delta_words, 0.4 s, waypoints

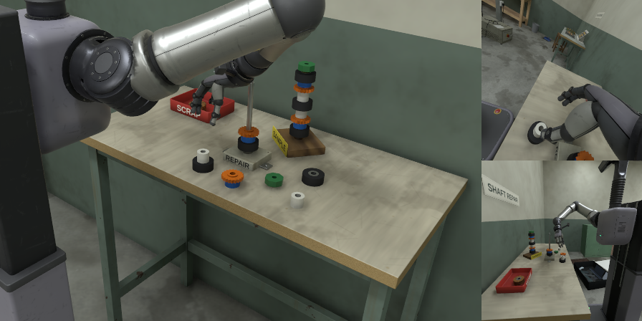R -60 461 1037, -28 94 -20, -58 0 82, 57, tips 13 4 105, 20 74 105, 5 74 105, -8 34 55. Base. Camera 1396, 2 48 87, 100 -4 0

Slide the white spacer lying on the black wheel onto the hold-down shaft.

R down 74 near 1 ccw 2 open 1t500500500i500501500m500500500r500500499 B500500500
